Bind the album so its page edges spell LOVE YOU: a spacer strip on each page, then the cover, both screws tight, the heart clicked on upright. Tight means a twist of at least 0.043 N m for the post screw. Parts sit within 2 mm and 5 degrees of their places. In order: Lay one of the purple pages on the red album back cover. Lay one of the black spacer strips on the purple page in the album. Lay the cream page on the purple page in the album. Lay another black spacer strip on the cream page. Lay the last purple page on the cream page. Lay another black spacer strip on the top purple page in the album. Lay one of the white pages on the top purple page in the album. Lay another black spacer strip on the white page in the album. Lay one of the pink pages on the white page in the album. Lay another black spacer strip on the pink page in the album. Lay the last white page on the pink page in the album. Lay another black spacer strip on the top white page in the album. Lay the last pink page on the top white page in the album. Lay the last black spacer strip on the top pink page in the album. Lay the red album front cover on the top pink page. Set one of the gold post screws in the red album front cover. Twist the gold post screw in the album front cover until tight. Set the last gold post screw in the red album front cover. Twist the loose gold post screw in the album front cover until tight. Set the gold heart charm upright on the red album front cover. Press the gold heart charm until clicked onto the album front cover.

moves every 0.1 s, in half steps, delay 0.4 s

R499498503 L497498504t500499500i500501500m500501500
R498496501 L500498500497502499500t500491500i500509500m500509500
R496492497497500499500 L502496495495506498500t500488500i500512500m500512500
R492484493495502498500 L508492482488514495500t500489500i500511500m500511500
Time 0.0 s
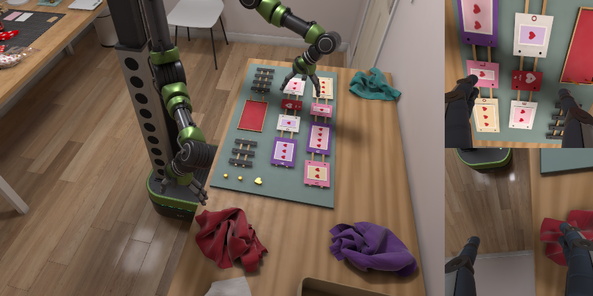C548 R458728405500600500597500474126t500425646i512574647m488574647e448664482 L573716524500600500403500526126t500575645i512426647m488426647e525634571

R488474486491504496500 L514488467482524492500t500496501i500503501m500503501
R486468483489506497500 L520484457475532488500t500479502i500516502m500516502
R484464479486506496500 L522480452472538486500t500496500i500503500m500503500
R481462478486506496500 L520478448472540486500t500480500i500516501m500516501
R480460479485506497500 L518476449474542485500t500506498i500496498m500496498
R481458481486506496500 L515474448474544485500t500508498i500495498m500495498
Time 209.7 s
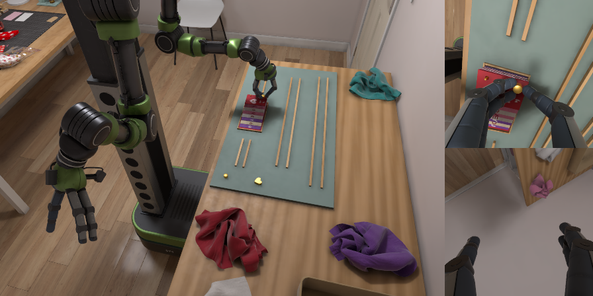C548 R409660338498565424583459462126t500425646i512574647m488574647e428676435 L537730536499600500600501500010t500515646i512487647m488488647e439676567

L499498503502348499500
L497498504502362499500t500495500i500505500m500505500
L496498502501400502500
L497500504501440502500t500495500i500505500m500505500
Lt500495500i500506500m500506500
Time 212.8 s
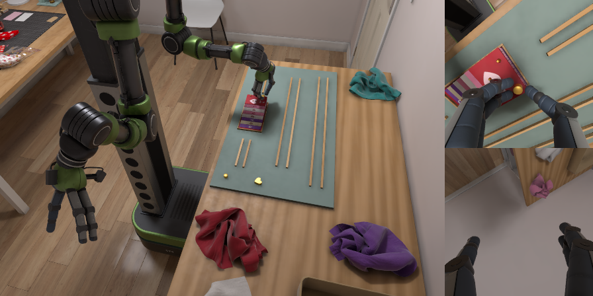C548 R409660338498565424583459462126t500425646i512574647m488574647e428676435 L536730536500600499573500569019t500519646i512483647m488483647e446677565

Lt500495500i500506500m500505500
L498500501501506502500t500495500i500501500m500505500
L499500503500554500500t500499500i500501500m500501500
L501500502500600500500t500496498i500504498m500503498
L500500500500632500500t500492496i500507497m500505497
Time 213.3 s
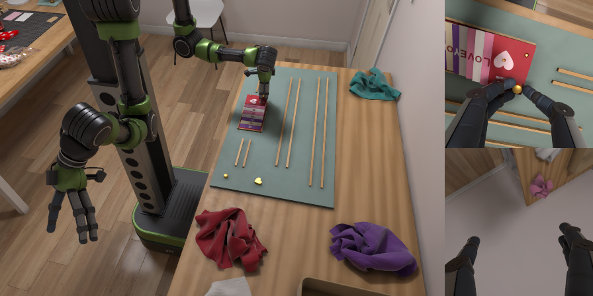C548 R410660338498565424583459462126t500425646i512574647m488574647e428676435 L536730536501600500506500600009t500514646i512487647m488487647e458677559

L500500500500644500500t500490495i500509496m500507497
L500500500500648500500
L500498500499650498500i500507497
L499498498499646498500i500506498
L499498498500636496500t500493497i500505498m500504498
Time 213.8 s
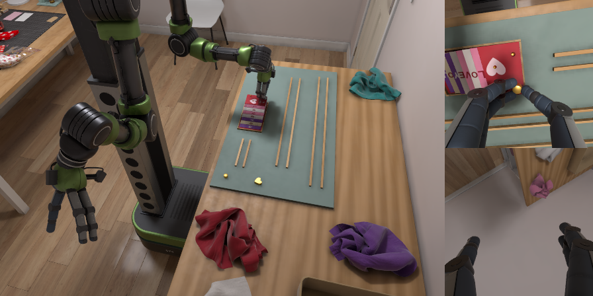C548 R410660338498565424583459462126t500425646i512574647m488574647e428676435 L537731536499600500553500585006t500512645i512489647m488489646e453677562

L500496500499600494500t500498499i500502499m500501499
L501496502497554495500t500501500i500499500m500499500
L499496503498488496500t500502500i500498500m500498500
L499496503497432499500t500503500i500497500m500497500
L497498504500390500500t500504500i500496500m500496500
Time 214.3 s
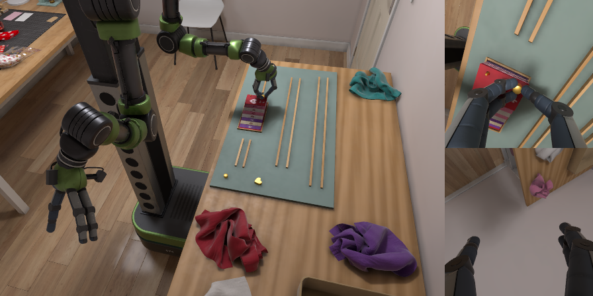C548 R410660338498565424583459462126t500425646i512574647m488574647e428676435 L537731536498600501600502502005t500512645i512489646m488490646e441676567

L500498504500366500500
L500498504502354499500
L502498504501350497500i500498500m500498500
L499498503501348497500t500501500
L497498504502350499500t500499500i500501500m500501500
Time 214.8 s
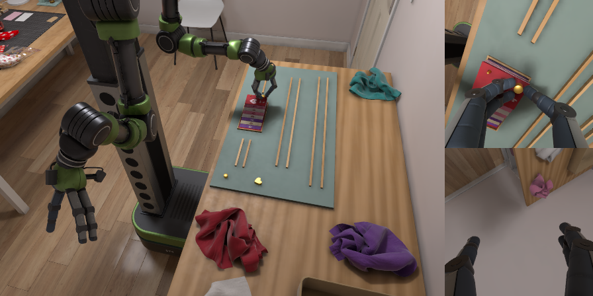C548 R409660338498565424583459462126t500425646i512574647m488574647e428676435 L536730536499600500597501525014t500517645i512485646m488486646e440676567

L497498504502380499500t500496500i500505500m500504500
L497500504501420502500
L497502504501460502500t500496500i500505500m500504500
Lt500496500i500505500m500504500
L498500501500528500500t500496500i500499500m500504500
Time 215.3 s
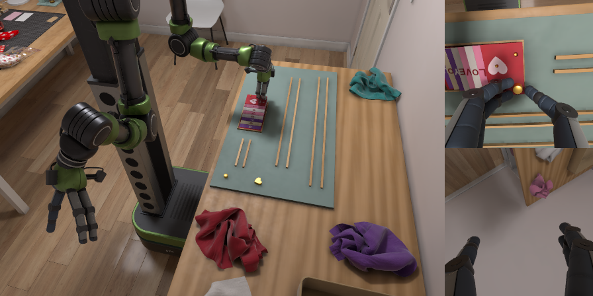C548 R410660338498565424583459462126t500425646i512574647m488574647e428676435 L536730536501600499529500596016t500517645i512484646m488484646e453677562

L501500502500578500500t500499500i500501500m500501500
L501500502500620500500t500496498i500504498m500502499
L501500502500642500500t500493496i500508497m500504498
L500500500500648500500t500491496i500508497m500506498
L500500500500650500500
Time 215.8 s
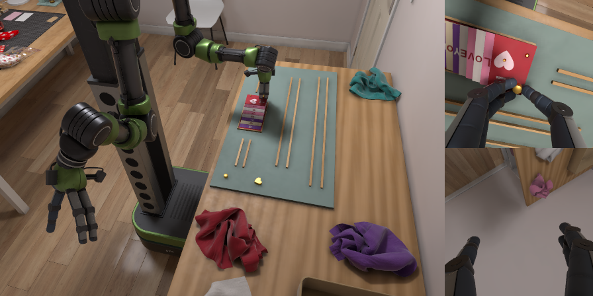C548 R410660338498565424583459462126t500425646i512574647m488574647e428676436 L536730536500600500511500599008t500513646i512488647m488489647e459677559

L499498498501646497500m500506498
L500498500500640496500
L500498500498618496500t500495498i500503499m500503499
L500496500498580496500t500499500i500501500m500501500
L501496502498526496500t500501500i500499500m500498500
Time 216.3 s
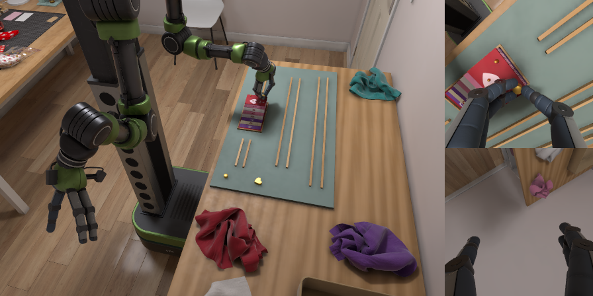C548 R410660338498565424583459462126t500425646i512574647m488574647e428676435 L537731536498600500588502547005t500512645i512490646m488490646e446677565

L499496503499464498500t500503500i500497500m500497500
L500498504500414500500t500504500i500496500m500496500
L499498503500378500500m500496500
L500498504499360498500
L500498504501352497500t500501500i500497500m500498500
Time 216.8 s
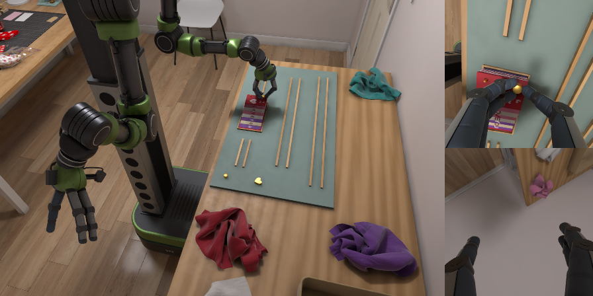C548 R409660338498565424583459462126t500425646i512574647m488574647e428676435 L537730536500600501599500489008t500514645i512488647m488488647e438676567

L500498504501348497500t500501500m500498500
L499498503502348499500t500501500
L497498504502358499500t500496500i500505500m500505500
L496500502502396499500i500505500m500505500
L497502504501438502500t500495500i500505500m500505500
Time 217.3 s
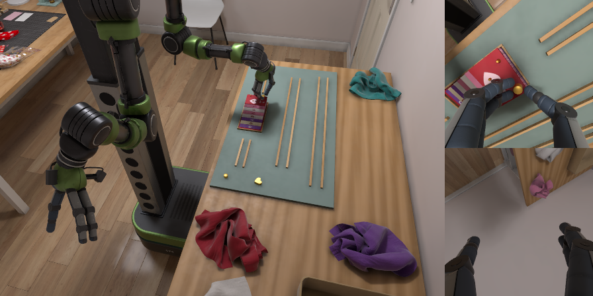C548 R409660338498565424583459462126t500425646i512574647m488574647e428676435 L536730536499600499574501567016t500517645i512484647m488484646e446677565

L496502502501472502500t500495500i500505500m500505500
Lt500495500i500501500m500505500
Lt500499499i500502499m500501499
Lt500496498i500504498m500503498
Lt500494496i500506497m500505497
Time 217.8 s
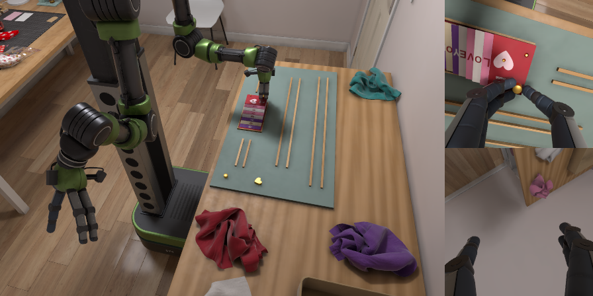C548 R410660338498565424583459462126t500425646i512574647m488574647e428676435 L536731536501600500507500600009t500513645i512487647m488488647e458677559

Lt500494497i500505498
Lt500494498
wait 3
L498500501498546501500
L500500500498592501500
L500500500500630500500
L500498500499646498500t500493497i500505498
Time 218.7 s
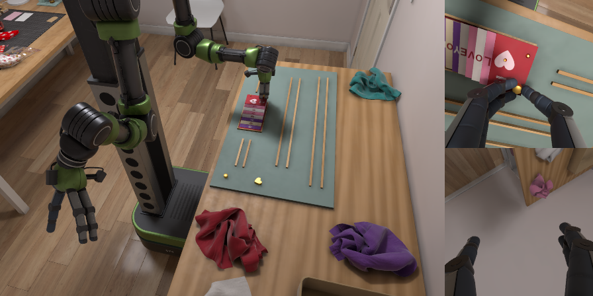C548 R410660338498565424583459462126t500425646i512574647m488574647e428676435 L536731536500600501504499600006t500512645i512489646m488489646e459677559

L500498500501650497500t500492496i500506498m500505498
L500500500499650498500t500491496i500507498m500506498
L499500498501646497500i500506498
L499498498498638496500t500492497i500505498
L500496500500608496500t500496498i500502499m500502499
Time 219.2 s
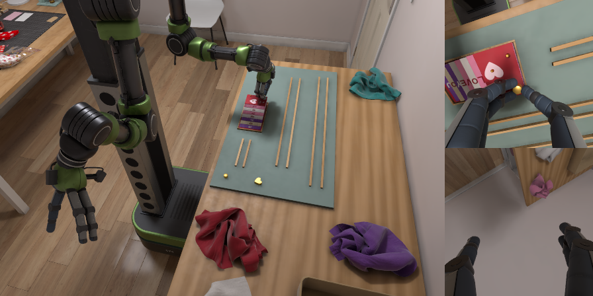C548 R410660338498565424583459462126t500425646i512574647m488574647e428676435 L537731536499600500566501575006t500512645i512489646m488489646e451677563

L500496500498568496500t500500499i500499500m500499500
L498496501498506496500t500502500i500498500m500498500
L497496504499448498500t500503500i500497500m500497500
L498498505499400498500t500503500i500496500m500496500
L500498504499372498500i500497500
